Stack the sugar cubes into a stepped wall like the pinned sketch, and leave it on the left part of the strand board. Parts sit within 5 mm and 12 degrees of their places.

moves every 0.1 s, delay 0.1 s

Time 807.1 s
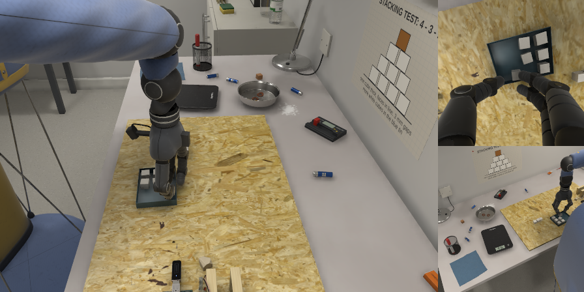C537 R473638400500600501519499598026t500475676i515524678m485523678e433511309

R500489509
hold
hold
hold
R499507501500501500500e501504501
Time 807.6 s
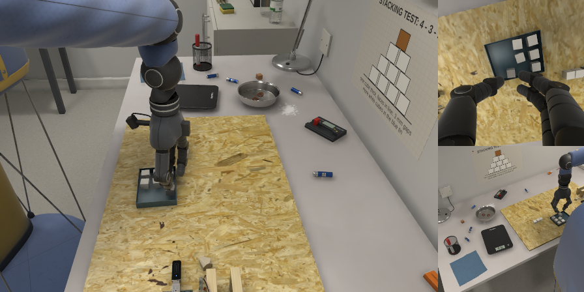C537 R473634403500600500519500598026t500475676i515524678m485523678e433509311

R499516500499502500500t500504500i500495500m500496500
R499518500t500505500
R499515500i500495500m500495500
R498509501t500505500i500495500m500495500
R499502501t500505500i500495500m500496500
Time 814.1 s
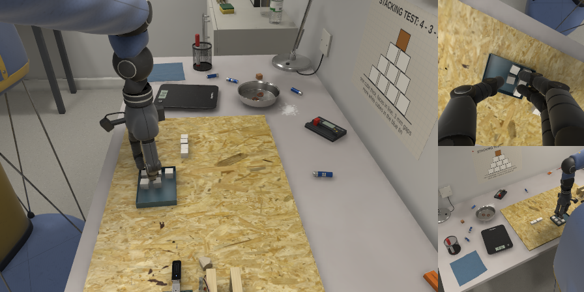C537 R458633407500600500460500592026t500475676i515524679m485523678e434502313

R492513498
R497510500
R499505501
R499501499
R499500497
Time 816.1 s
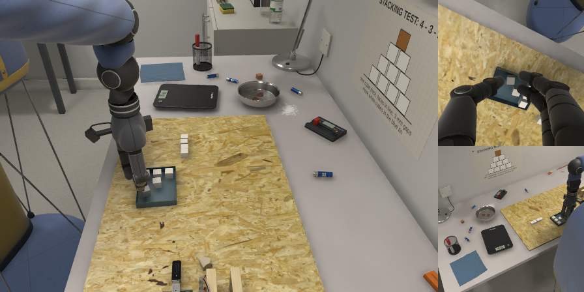C537 R453634401500600500460500592026t500475676i515524679m485524678e429503306

R502500501500497507500
R504501501499495513500
R504502502498494515500e514501519
R504502502498494515500e516502523
R504502501498494515500e517501526
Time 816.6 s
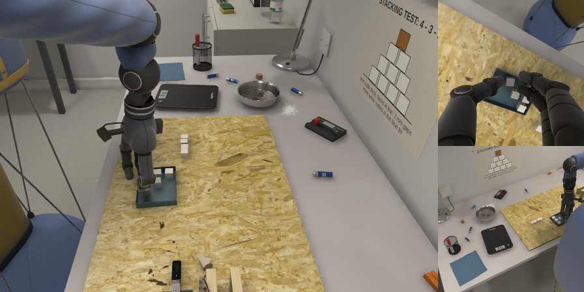C537 R455635401484599499455494589026t500475676i515524679m485524678e433503311

R503503502498494515500e519494532
R502503502497494514500e520489538
R502503502497495513500
R501503501497496511500e516502531
R501505501498496509500t500504500i500495499m500496500
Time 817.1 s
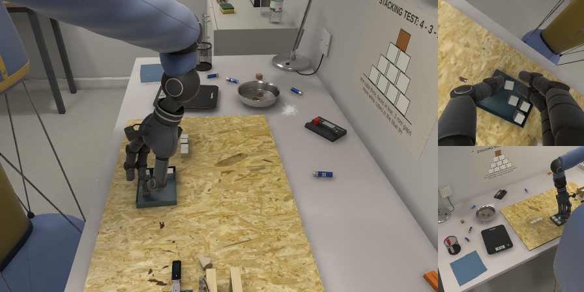C537 R456636401459591492448484584026t500475676i515524679m485524678e443501328

R500509501498498505500i500494499m500495500
R499512501t500504500
R498508501t500504500i500495500m500495500
R499502501t500504500i500496500m500495500
Rt500499500i500501500m500499500
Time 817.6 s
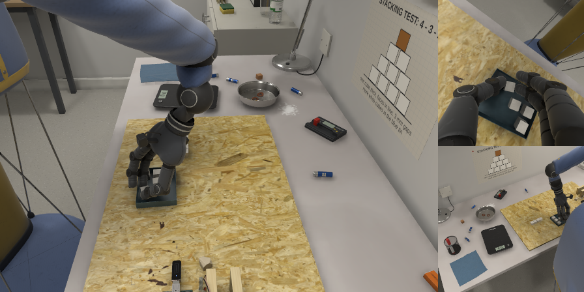C537 R456641401451586489447481583016t500480676i515518678m485519678e447504336

Rt500502499i500500499m500498499
Rt500505498i500498499m500496498
hold
R499497501i500497499m500496498
R499489501m500495499
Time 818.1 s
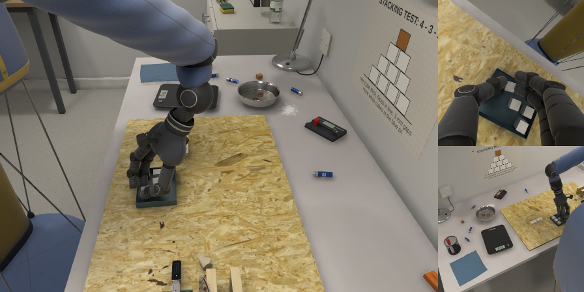C537 R456641401451587488447481583013t500482676i515516677m485518678e447504336

R500478503e498476507
R504470512500502500500e499466516
R509466524500504500500t500504499m500494498e501473519
R515475537500505500500e507492524
R518487546500506501500e512505529
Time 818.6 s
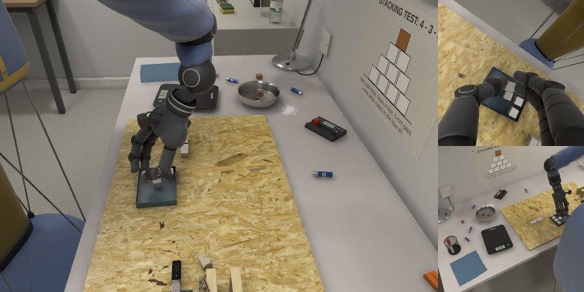C537 R458630406451587490449481584012t500482676i515514676m485518678e447493341

R520496550500507501500e515512535
R520499551500506500500e514513535
R519500550500506500500e513514536
R519499550500506500500e511510538
R518499549500506499500e508499542
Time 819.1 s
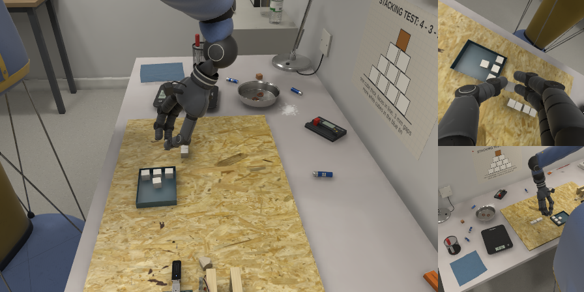C537 R470627432450586495459481589012t500482676i515514676m485518678e454497360

R517500546500506499500e507501542
R513499535501504499500e505505529
R509499523501503499500
R504499511
hold
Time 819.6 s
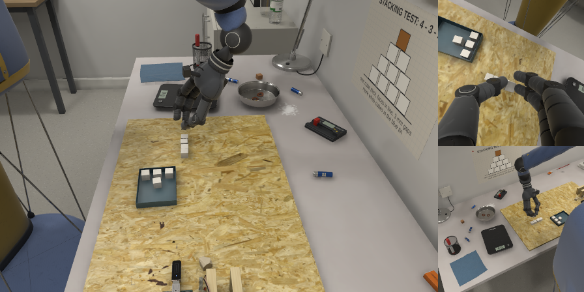C537 R478626453450587500467481593012t500482676i515514676m485518678e457498378

hold
hold
R494508499
R489516498
R492520498
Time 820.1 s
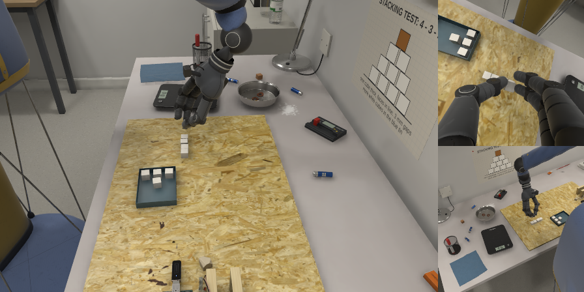C537 R478628454450587500467481593012t500482676i515514676m485518678e458499377

R497518500
R499514501
R500507501t500503499i500499500m500495498
R499503501t500501500m500498500
Rt500499500i500501500m500501500
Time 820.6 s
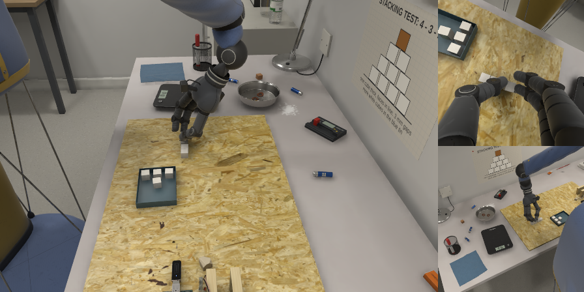C537 R476637453450587500467481593012t500482676i515514676m485518678e459506377

R499501501t500498500i500503500m500503500
Rt500496500i500505500m500504500
Rt500496500i500505500m500504500
Rt500496500i500506501m500504500
Ri500505501
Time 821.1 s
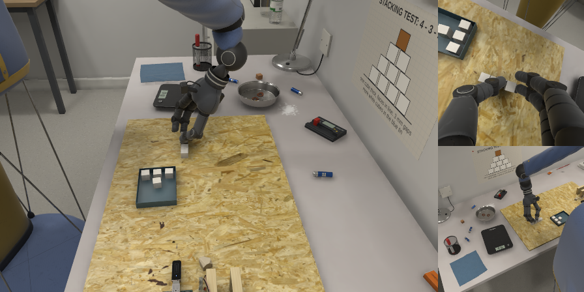C537 R476638453450587500467481593019t500478676i515518676m485522678e459506377

R499497501t500498500i500504501
R499489501
R498482498i500502501
R491482485500498500500
R484486471500496501500e494484478
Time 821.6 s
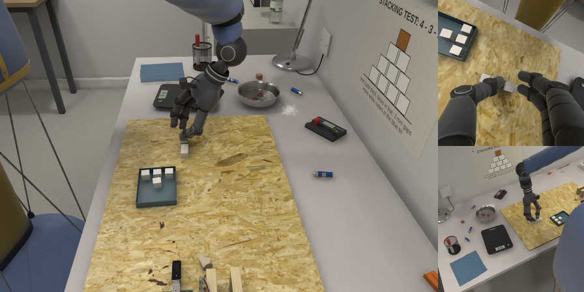C537 R476634453450587500467481593026t500475676i515523678m485524678e458503375

R479492462500495501500e492484471
R477497458500495500500e491487468
R476499457499495500500
R476500458499495501500
R478500460500495501500
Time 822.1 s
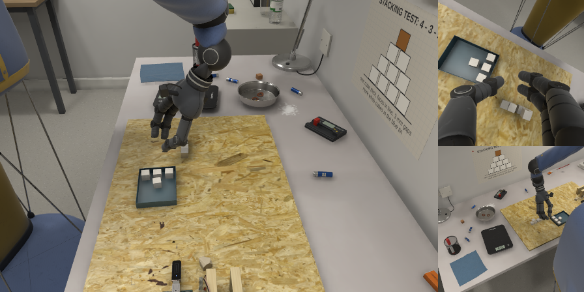C537 R464630432451587496460481589027t500475676i515524678m485524678e453495358

R480500463500495500500
R484500471499496500500
R489500482e496496492
R495499492
R498499499500499500500
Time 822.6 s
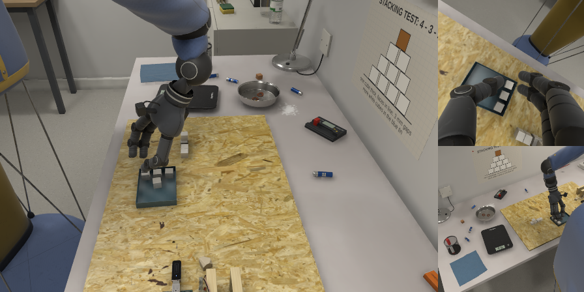C537 R455631414451587493453481586027t500475676i515524678m485524678e448492345

R499499501
hold
R500500501
R501506501
R501511502
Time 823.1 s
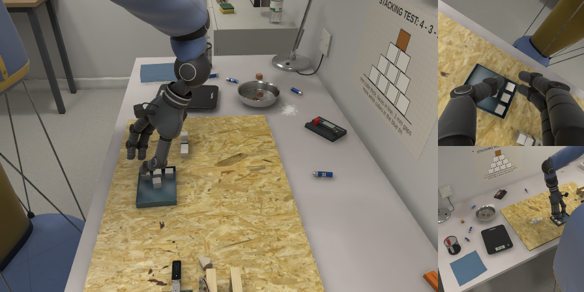C537 R455631413451587492453481586027t500475676i515524678m485524678e448492344

R500513502
R499513502
R499510501
R500505500
R500502499
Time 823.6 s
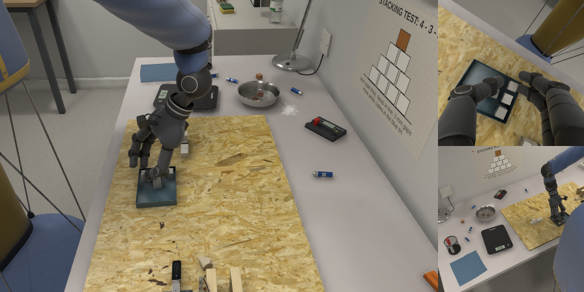C537 R455638413450587492453481586027t500475676i515524678m485524678e450497345

R500500498
R500499495
R501499493
R501499493
R501499493m500499500
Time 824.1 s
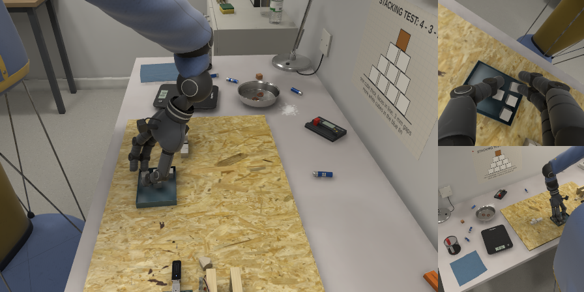C537 R455639411451587492453481586027t500475676i515524678m485524678e449497344

R501499493
R501498493
R500495495
R501492500e500494504
R508487513
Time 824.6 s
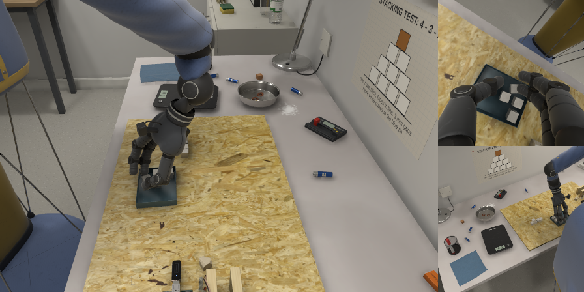C537 R456638407451587493453481586026t500475676i515524678m485524678e448496341

R514483523
R510488518
hold
hold
hold
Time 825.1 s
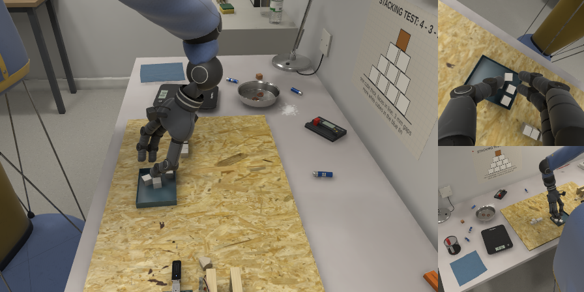C537 R461633413451587492453481586026t500475676i515524678m485524678e449493347

R502495495499496500500
R506492489499492500500
R507493487500491500500
R506497487500492500500
R503499492500495500500
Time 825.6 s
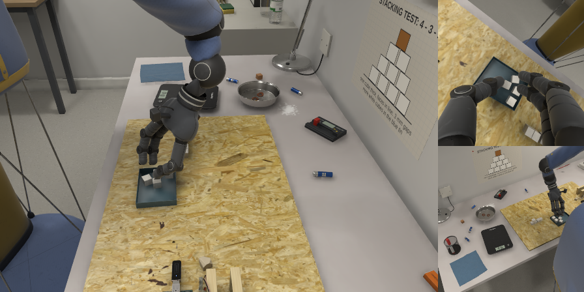C537 R463631408452587487444481580026t500475676i515524678m485524678e449489350

hold
hold
hold
R500505501499499500500
R500512501e505509508
R499515501e505511506
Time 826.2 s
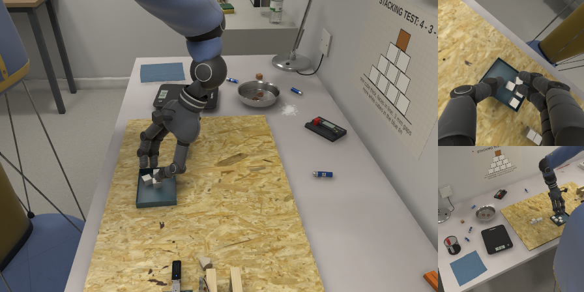C537 R464632406452587485441481578026t500475676i515524678m485523678e450489352

R499513501e504511503
R499509501
R499505500
R500502499
R501500497
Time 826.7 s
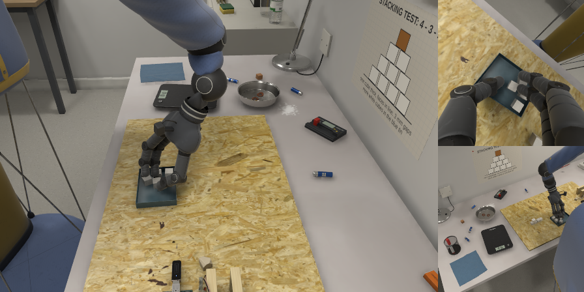C537 R464638406452586485441481578026t500475676i515524678m485523678e451493353

R501499495
R502499492
R502499491
R503499492
R503499492
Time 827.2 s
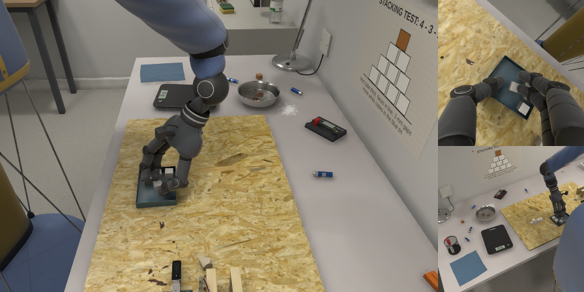C537 R465639402452586485441481578026t500475676i515524678m485524678e451493351

R502498492
R501496495
R501492501
R506486514
R511483524e505493523
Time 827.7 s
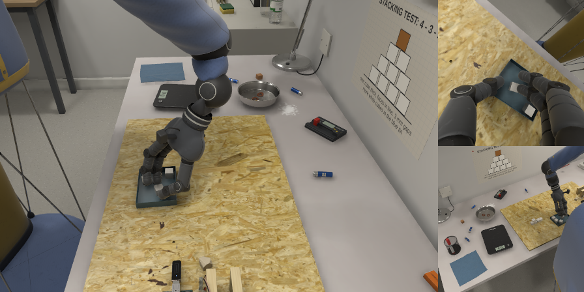C537 R466637399452586485441481578026t500475676i515524678m485524678e450492350

R508488519
R502496508
hold
hold
R494501496500498500500
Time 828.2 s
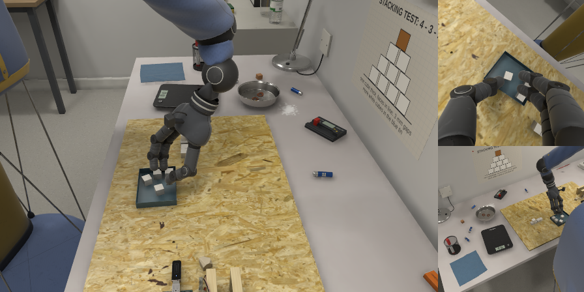C537 R470633406452586484441481578026t500475676i515524678m485524678e451489356

R489505493500496500500
R489510492500495500500
R491514493500495500500t500504500i500496500m500495500
R495515497t500505500i500495500m500494500
R498512500500499500500i500495500m500494500
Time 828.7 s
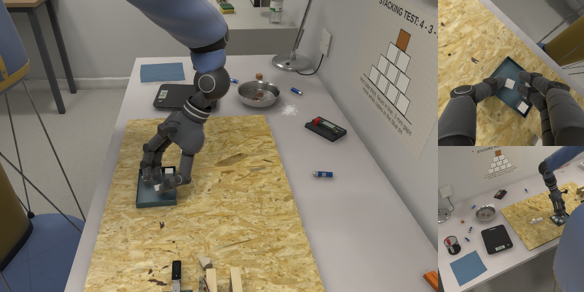C537 R466637402453586481436481574025t500476676i515523678m485523678e451491354

R499506501t500505500i500495500m500494500
Rt500505500i500495500
R499500501t500501500i500499500m500498499
Rt500503498i500499499m500496498
Rt500504497i500498498m500494497
